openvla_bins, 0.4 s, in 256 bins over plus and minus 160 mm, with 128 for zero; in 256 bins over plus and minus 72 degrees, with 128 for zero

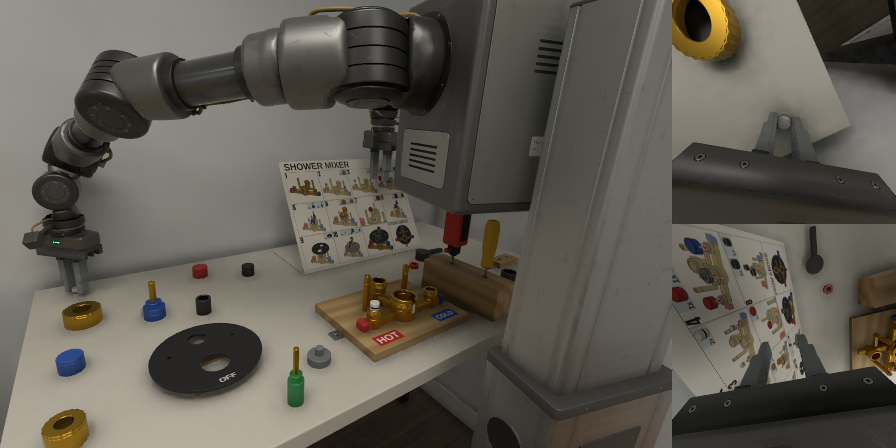R 121 -135 1006, -4 96 29, 55 26 -80, 37. L -547 131 758, -4 96 29, -98 -9 16, 19. Base. Camera 386, 4 -96 -29

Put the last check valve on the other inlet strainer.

128 128 128 128 128 128 86 130 121 126 128 130 128 31 128 128 128
